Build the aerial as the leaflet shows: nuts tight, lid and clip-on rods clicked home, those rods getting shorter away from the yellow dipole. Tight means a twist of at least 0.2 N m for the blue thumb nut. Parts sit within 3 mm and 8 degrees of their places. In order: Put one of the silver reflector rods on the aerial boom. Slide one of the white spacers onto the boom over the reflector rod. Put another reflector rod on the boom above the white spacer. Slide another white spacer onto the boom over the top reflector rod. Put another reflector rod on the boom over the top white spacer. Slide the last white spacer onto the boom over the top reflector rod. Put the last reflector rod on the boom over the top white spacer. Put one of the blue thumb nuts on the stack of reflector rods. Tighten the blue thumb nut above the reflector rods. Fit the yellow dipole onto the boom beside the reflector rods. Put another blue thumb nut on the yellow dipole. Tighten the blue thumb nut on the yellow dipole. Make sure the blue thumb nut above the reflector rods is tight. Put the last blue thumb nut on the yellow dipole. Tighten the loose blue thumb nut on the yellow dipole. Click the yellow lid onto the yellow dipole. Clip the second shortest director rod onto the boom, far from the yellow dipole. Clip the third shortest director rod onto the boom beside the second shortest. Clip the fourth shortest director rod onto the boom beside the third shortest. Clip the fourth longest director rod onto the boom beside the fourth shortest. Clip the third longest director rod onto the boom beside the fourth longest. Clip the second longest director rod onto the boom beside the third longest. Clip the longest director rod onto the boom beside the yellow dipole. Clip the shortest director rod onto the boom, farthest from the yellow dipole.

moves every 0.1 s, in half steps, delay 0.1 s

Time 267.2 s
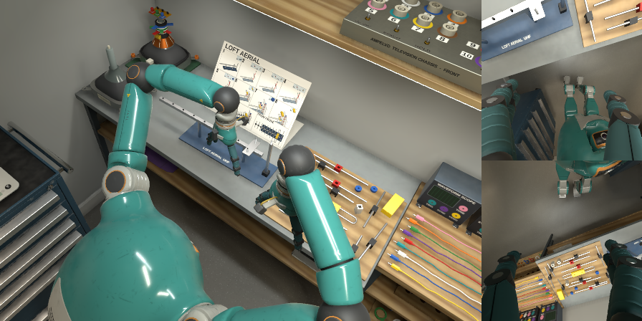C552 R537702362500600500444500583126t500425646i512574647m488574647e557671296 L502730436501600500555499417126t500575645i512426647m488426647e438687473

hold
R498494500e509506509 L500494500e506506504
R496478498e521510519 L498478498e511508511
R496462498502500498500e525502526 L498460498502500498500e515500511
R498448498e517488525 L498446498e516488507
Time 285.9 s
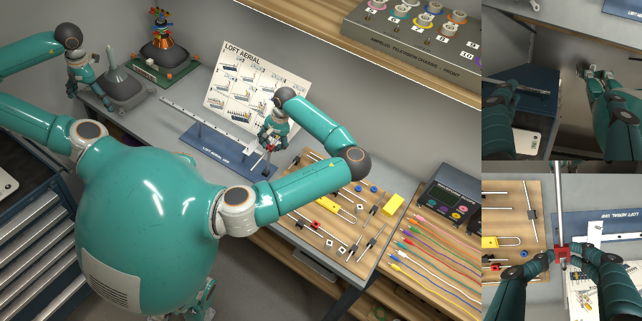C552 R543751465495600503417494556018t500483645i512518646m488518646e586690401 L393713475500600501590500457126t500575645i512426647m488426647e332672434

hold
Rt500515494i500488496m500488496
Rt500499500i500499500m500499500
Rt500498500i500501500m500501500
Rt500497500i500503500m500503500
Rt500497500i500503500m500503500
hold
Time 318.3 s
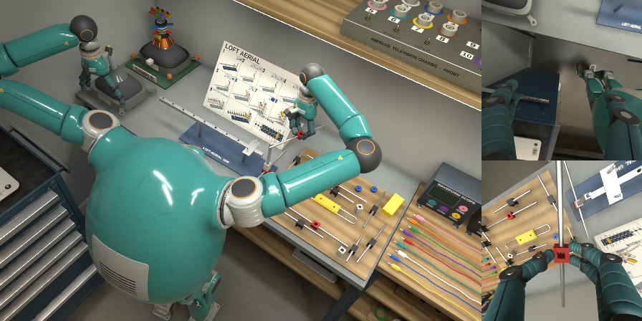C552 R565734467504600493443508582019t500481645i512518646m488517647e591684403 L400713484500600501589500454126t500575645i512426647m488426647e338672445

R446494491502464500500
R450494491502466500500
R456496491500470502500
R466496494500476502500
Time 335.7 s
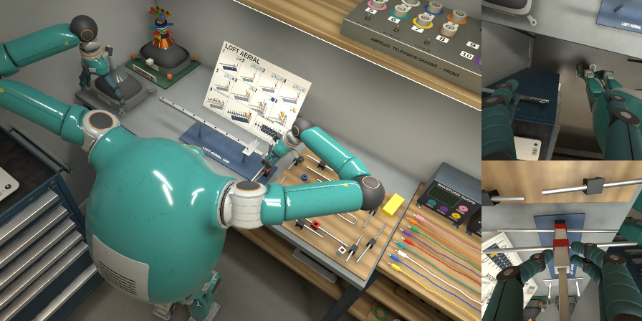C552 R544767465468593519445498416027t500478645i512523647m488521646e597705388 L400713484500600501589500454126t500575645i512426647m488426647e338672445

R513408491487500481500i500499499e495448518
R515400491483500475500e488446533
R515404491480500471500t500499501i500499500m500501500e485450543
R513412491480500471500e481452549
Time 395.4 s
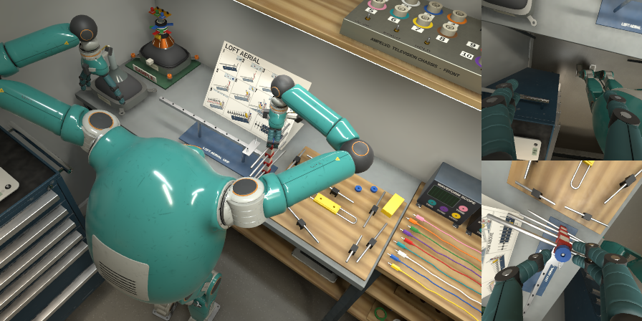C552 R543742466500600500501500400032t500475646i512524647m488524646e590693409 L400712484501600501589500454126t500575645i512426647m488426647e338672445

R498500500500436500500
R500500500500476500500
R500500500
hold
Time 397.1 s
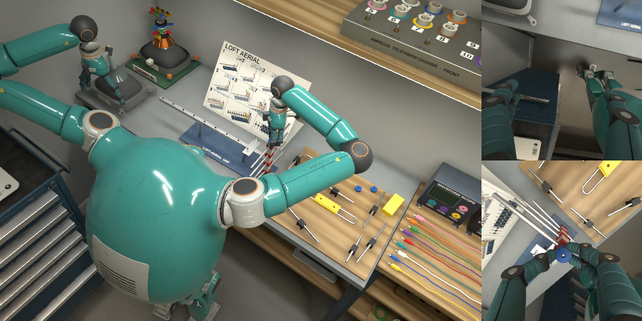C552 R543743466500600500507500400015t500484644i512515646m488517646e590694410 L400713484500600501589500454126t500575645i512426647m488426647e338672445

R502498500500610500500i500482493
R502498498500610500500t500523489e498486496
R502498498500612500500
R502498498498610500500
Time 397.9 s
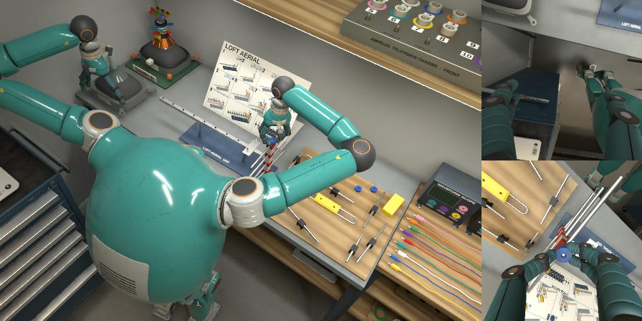C552 R543743465500600500400500501014t500485644i512515646m488517646e590689408 L400713484500600501589500454126t500575645i512426647m488426647e338672445

R500498498500610500500t500520491m500482493
R500498500498610500500t500519491i500484493m500483493
R500498500498610500500e498486500
R500498500500610500500t500518492i500485494m500484494
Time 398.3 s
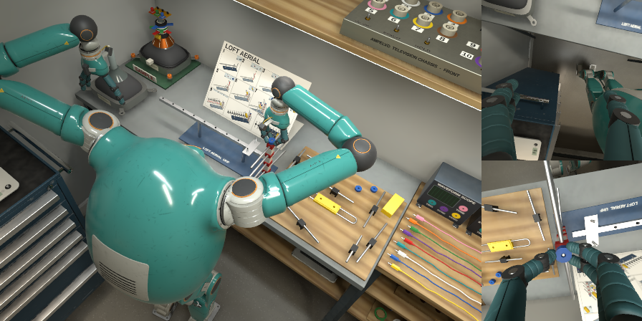C552 R543743465499600499432500574014t500484645i512515646m488517646e590688407 L400713484500600501589500454126t500575645i512426647m488426647e338672445

R500498500500612500500
R500498500498612500500
R500500500498610500500i500486494e496486500
R500500500500610500500t500518492m500485494
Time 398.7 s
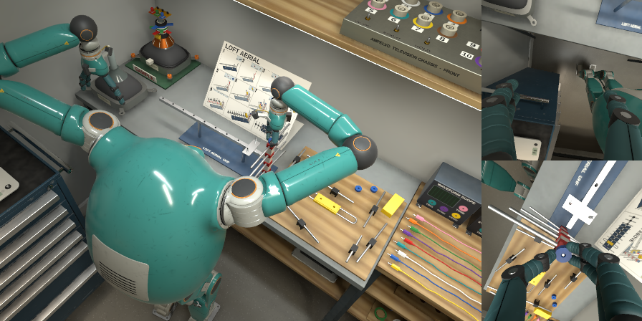C552 R543743465499600500508500600015t500484645i512515646m488517646e590686407 L400713484500600501589500454126t500575645i512426647m488426647e338672445

R500498500500612500500
R500498502498612500500
R500500502498610500500e496486502
R500500502500610500500
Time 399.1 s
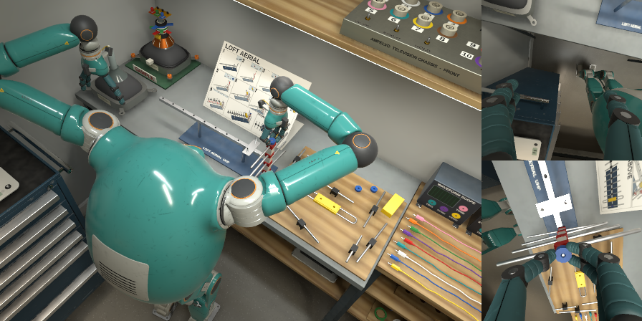C552 R542743466500600500579500562015t500484645i512514646m488517646e589684407 L400713484500600501589500454126t500575645i512426647m488426647e338672445

R500498500500612500500
R502498502500612500500
R502500502498610500500e496484500
R502498502500602500500
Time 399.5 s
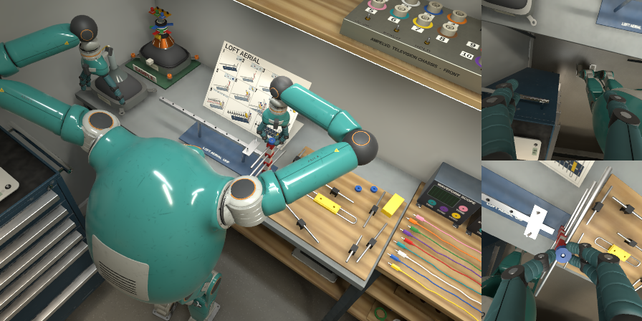C552 R542743466500600500599500484015t500484645i512514646m488517646e589681407 L400713484500600501589500454126t500575645i512426647m488426647e338672445

R500498500500566500500
hold
hold
hold
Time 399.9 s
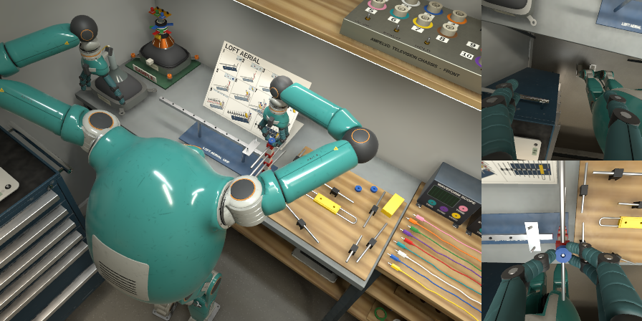C552 R542743466500600500585500447015t500484645i512514646m488517646e588679407 L400713484500600501589500454126t500575645i512426647m488426647e338672445

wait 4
Rt500518492i500487495
hold
hold
Rt500509497i500493498m500492498
Rt500499500i500499500m500499500
Rt500498500i500501500m500501500
Rt500498500i500503500m500503500
Rt500497499i500504499m500504499
Rt500495500i500507500m500506500
Rt500495500i500507500
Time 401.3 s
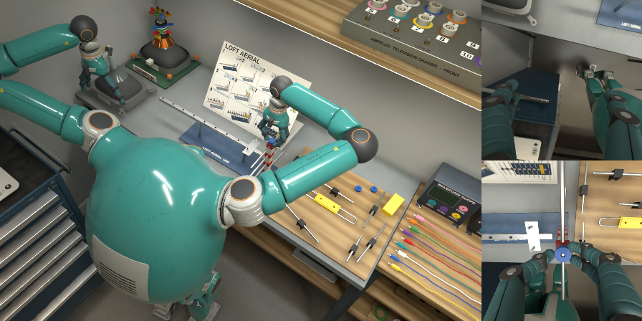C552 R542743466500600500585500448021t500481645i512518646m488520646e588679407 L400713484500600501589500454126t500575645i512426647m488426647e338672445

Ri500505500m500502500
Rt500498500i500502500
hold
R500498498500476500500
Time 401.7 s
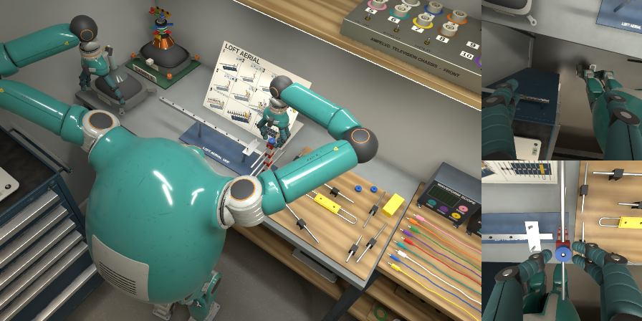C552 R542742466500600500585500448031t500476645i512524646m488524646e588679407 L400713484500600501589500454126t500575645i512426647m488426647e338672445

R500498498500432500500
R498500498500402500500
R498500498500392500500
R500500498500390500500e504508498
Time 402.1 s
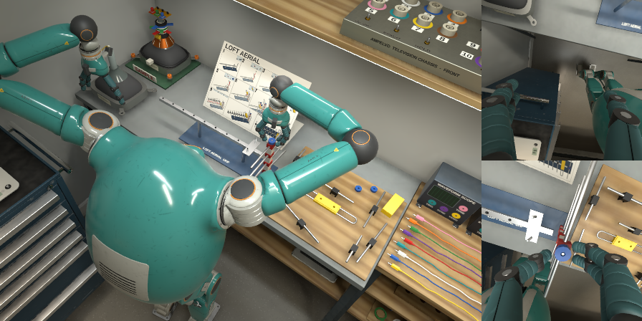C552 R542742466500600500599500488031t500476645i512524646m488524646e589681407 L400713484500600501589500454126t500575645i512426647m488426647e338672445

R500500498502390500500
R500500498502390500500
R502500498500390500500
R502500498500390500500e502506498
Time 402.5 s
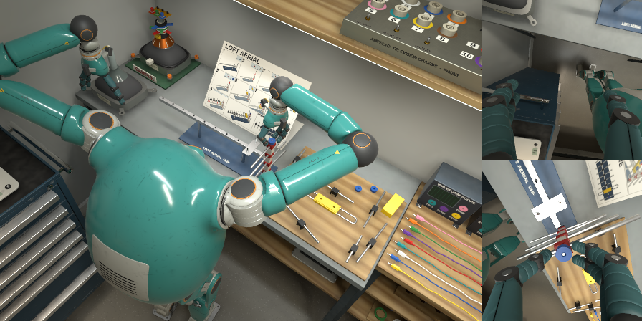C552 R542742465500600501576500565031t500476645i512524646m488524646e589683407 L400713484500600501589500454126t500575645i512426647m488426647e338672445

R502500498500390500500
R502500500500390500500
R502502500500390500500
R504500500500390500500e502506500
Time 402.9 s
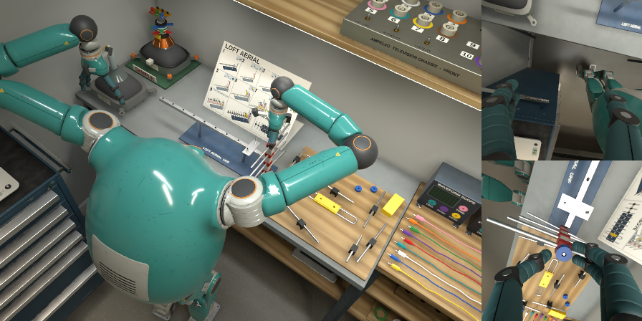C552 R543742465500600500505500600031t500476645i512524646m488524646e590685407 L400713484500600501589500454126t500575645i512426647m488426647e338672445

R502500500500390500500
R502500502500390500500
R502500502502390500500
R502500502502390500500e500506500
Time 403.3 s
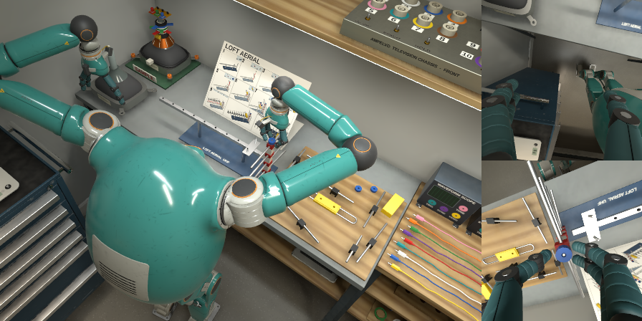C552 R543742465500600500430500571031t500476645i512524646m488524646e590687408 L400713484500600501589500454126t500575645i512426647m488426647e338672445

R500500502500390500500
R500498502500390500500
R500502502500390500500
R500500502502390498500
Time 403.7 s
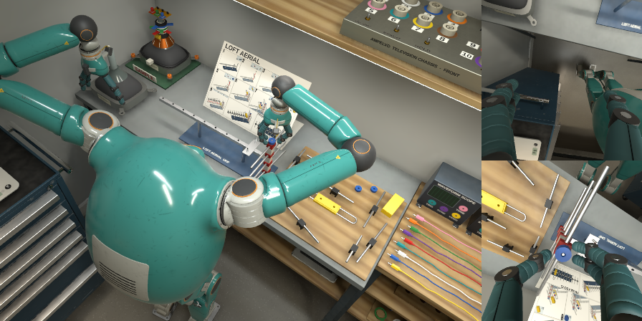C552 R543742465500600499400500498031t500476645i512524646m488524646e590690408 L400713484500600501589500454126t500575645i512426647m488426647e338672445

R500500502502390500500e500504502
R498500502500390500500
R498500502500390500500
R498500502500390500500
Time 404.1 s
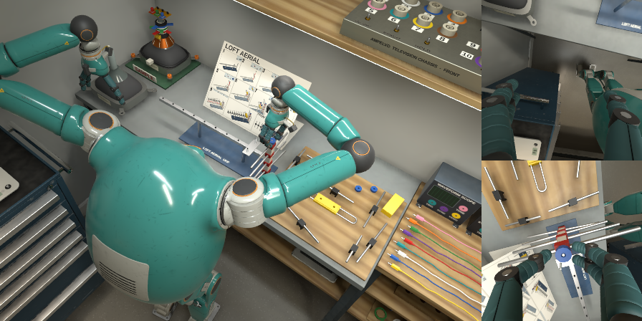C552 R543742466500600500434500425031t500476645i512524646m488524646e590691409 L400713484500600501589500454126t500575645i512426647m488426647e338672445

R498500502502390500500e500506502
R498500500502390500500
R498500500500390500500
R498500500500414500500
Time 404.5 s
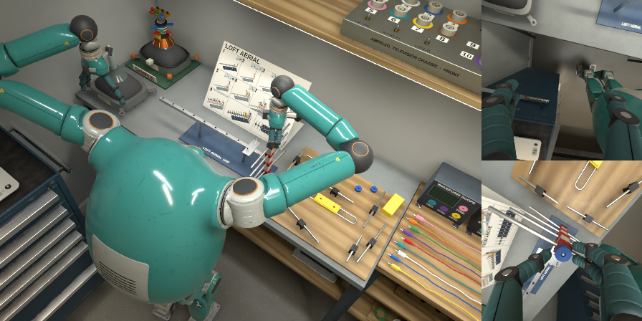C552 R543742466500600500510500401031t500476645i512524646m488524646e590693409 L400713484500600501589500454126t500575645i512426647m488426647e338672445

R500500500500458500500
hold
hold
hold
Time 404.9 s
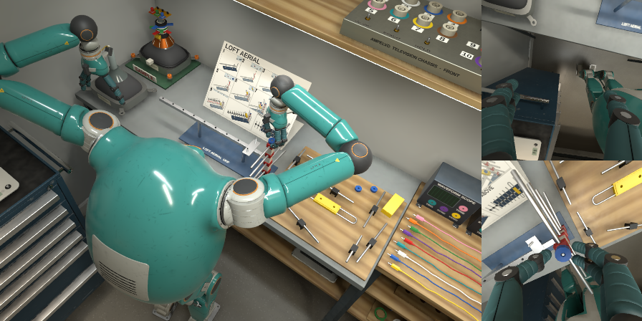C552 R543742466500600500547500412031t500476645i512524646m488524646e590695410 L400713484500600501589500454126t500575645i512426647m488426647e338672445

hold
hold
R500502500
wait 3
Rt500504500i500496500m500496500
hold
Rt500504500i500496500
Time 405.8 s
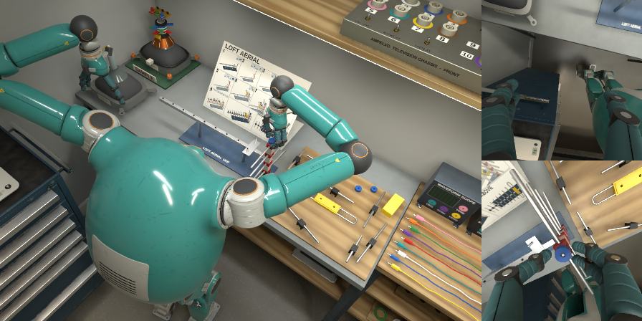C552 R543743466500600500547500412030t500476645i512523646m488523646e590695410 L400713484500600501589500454126t500575645i512426647m488426647e338672445

Rt500504500i500496500m500496500
Rt500504500i500496500m500496500
Rt500504500i500496500m500496500
Rt500501500i500500501m500501500
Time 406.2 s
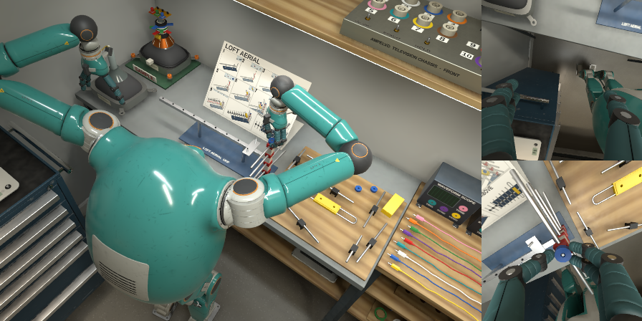C552 R543743466500600500547500412020t500481645i512518646m488518646e590695410 L400713484500600501589500454126t500575645i512426647m488426647e338672445

Rt500515494i500489496m500489496
Rt500528485i500478490m500479491
Rt500533481i500474487m500474488
R500500500500524500500t500529483i500477489m500477489
R502498500500568500500t500529484i500477490m500476490e500488496
R502498500500598500500t500525487i500480492m500478491
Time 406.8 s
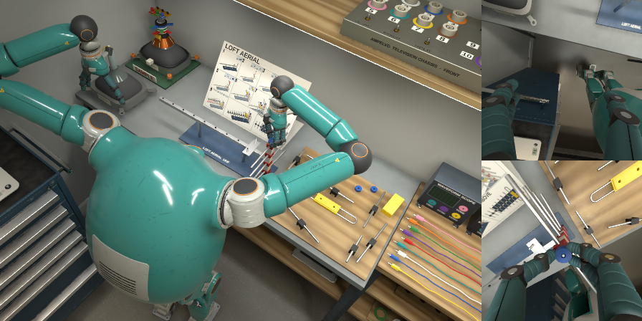C552 R543743466500600500535500406015t500484644i512515645m488517646e590695410 L400713484500600501589500454126t500575645i512426647m488426647e338672445

R500498498500608500500i500481492m500479491
R500498500500610500500t500519491i500486494m500483493
R500498500500610500500t500521491i500485494m500482493e500488498
R500498498500610500500t500523489i500483493m500480492
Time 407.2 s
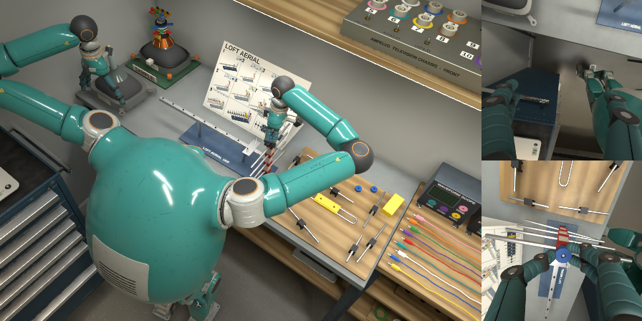C552 R543743466500600500456500410015t500484644i512515646m488517646e590693409 L400713484500600501589500454126t500575645i512426647m488426647e338672445

R500500498500610498500t500526486i500480491m500477490
R500500500500610500500t500525487i500481492m500478491
R500498500500610500500t500519491i500486494m500483493e498486496
R500498498498610500500t500521490i500485494m500482493
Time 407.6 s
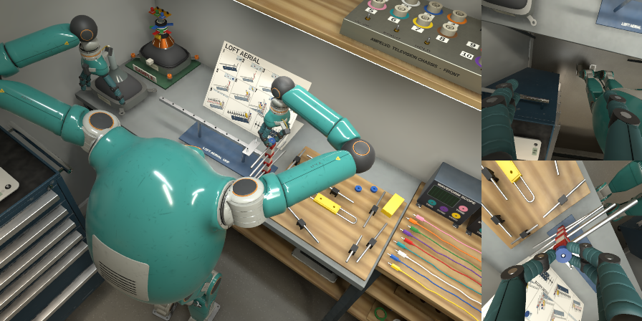C552 R543743466500600500404500470015t500484644i512515646m488517646e591691408 L400713484500600501589500454126t500575645i512426647m488426647e338672445

R500500500498610500500t500523489i500483493m500480492
R500500500500610500500t500518492i500487495m500484494
R500498500500610500500t500519491i500486494m500483493e500486496
R500498500500610500500t500522489i500484493m500481492
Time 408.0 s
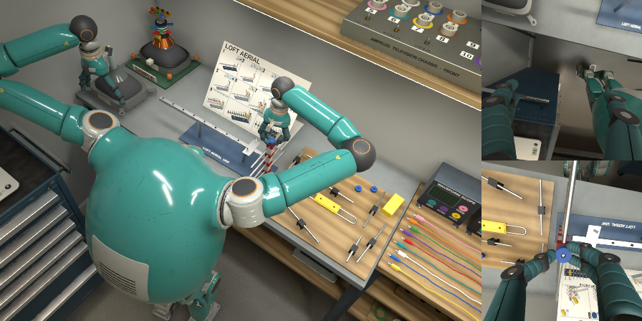C552 R543743465500600500413500550015t500484644i512515646m488517646e590689408 L400713484500600501589500454126t500575645i512426647m488426647e338672445

R500500500500610500500t500524488i500482492m500479491
R500500500500612500500t500526487i500481492m500478491
R500498500498610500500e498486498
R500498500498610500500t500525487
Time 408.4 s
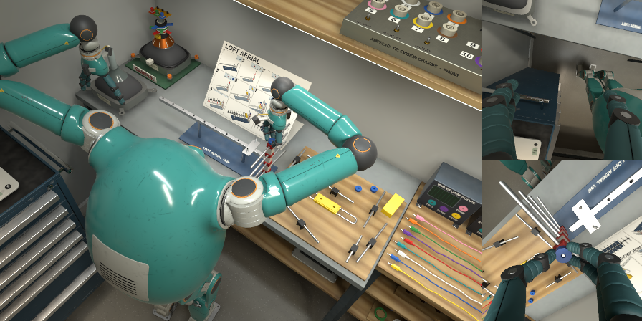C552 R543743465500600500477500597015t500484644i512515646m488517646e590687407 L400713484500600501589500454126t500575645i512426647m488426647e338672445

R500500500500610500500
R500500500500610500500
R500498500498612500500t500524488i500482492e496486500
R500500502498612500500
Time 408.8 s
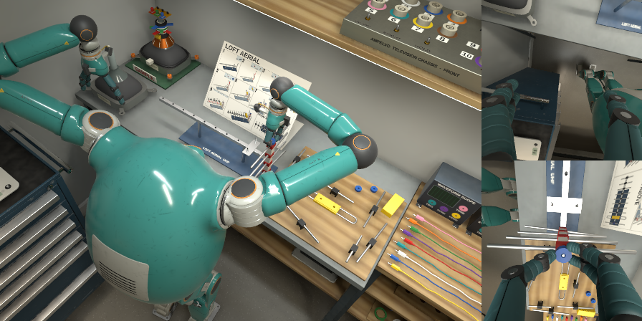C552 R542743465500600500556500583015t500484644i512515646m488517646e590685407 L400713484500600501589500454126t500575645i512426647m488426647e338672445

R500500500500610500500
R502498500500610500500
R502500500500610500500t500521490i500484493m500481492e496486500
R502500500500610500500t500524488i500482492m500479491
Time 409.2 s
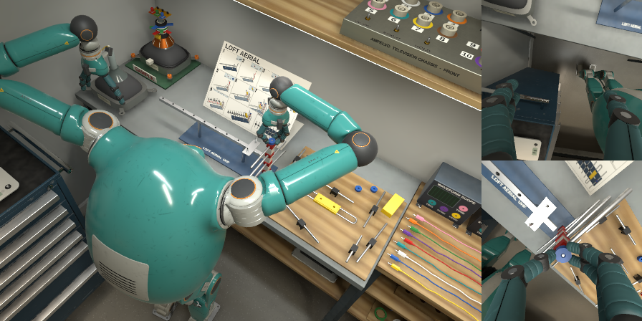C552 R542743466500600500599500515015t500484644i512515646m488517646e589683407 L400713484500600501589500454126t500575645i512426647m488426647e338672445

R502498500500610502500
R502498500498584502500t500521490i500484493m500481492
R500500500498542500500t500524488i500482492m500479491
R500500498500512500500
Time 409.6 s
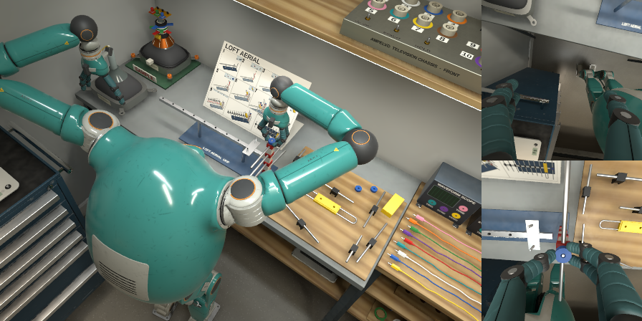C552 R543743466500600500586500450015t500484645i512515646m488517646e588681407 L400713484500600501589500454126t500575645i512426647m488426647e338672445

Rt500521490i500484494m500481492
Rt500516493i500489496m500485494
Rt500508497i500494498m500492498
Rt500501500i500499500m500499500
Rt500499500i500501500m500501500
R498500500t500498500i500503500m500503500
Rt500497500i500504500m500504500
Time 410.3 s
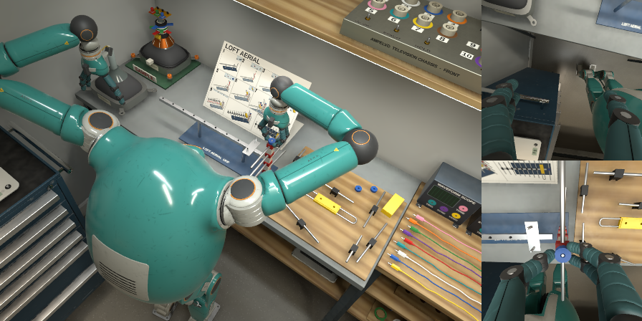C552 R543743466500600500585500448018t500482645i512516646m488518646e588680407 L400713484500600501589500454126t500575645i512426647m488426647e338672445

Rt500495500i500506500m500505500
Ri500506500
hold
Rt500498500
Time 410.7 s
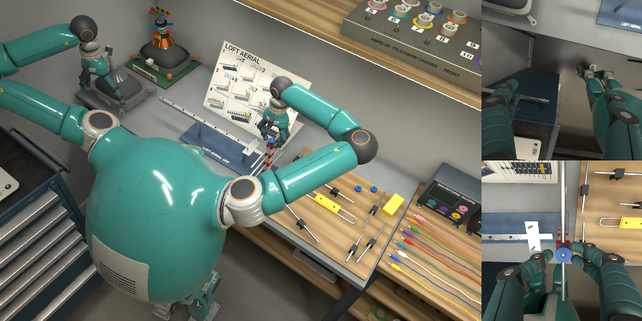C552 R542743466500600500585500448028t500477645i512521646m488523646e588680407 L400713484500600501589500454126t500575645i512426647m488426647e338672445

hold
R500500500500476500500
R500500498500432500500e500500500
R500500498500400500500
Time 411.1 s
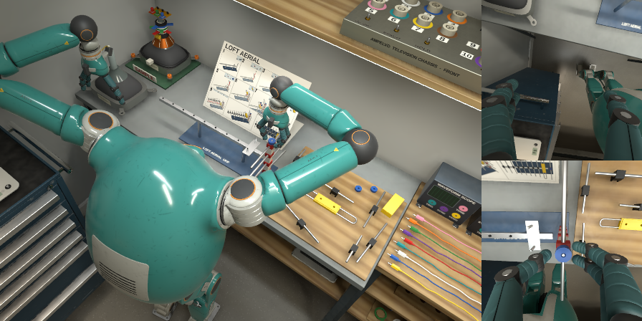C552 R542743466500600500589500454031t500475645i512524646m488524646e588681407 L400713484500600501589500454126t500575645i512426647m488426647e338672445

R500498498502390500500
R500500498502390500500
R500500496500390500500
R500500498500390500500e502506500
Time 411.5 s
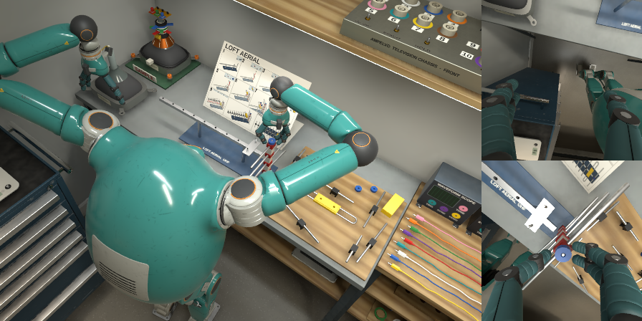C552 R542743466500600500596500529031t500475645i512524646m488524646e589683407 L400713484500600501589500454126t500575645i512426647m488426647e338672445

R502500498502390500500
R502500498502390500500
R502500498500390500500
R502500500500390500500e500506502
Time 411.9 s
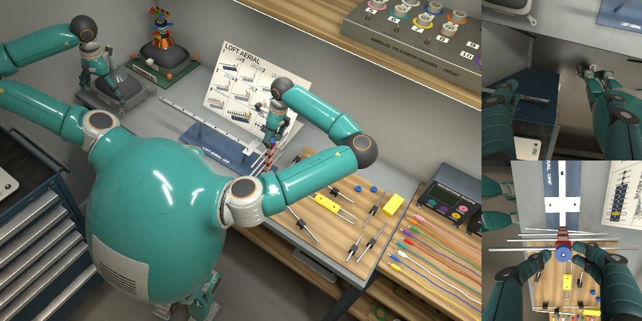C552 R543743465499600500543500590031t500475645i512524646m488524646e590685407 L400713484500600501589500454126t500575645i512426647m488426647e338672445

R502500500500390500500
R502500500502390498500
R502500500500390500500
R504500502500390500500
